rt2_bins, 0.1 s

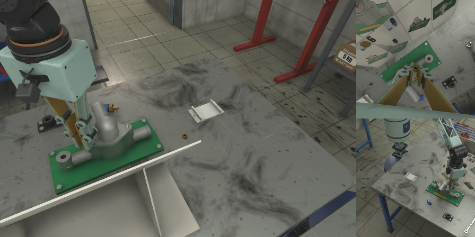R 952 -528 97, 0 0 -100, 73 -68 0, 12. Camera 923 -121 538, -33 -60 -73, -88 47 2

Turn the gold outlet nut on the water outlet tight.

0 128 126 128 129 128 96 255
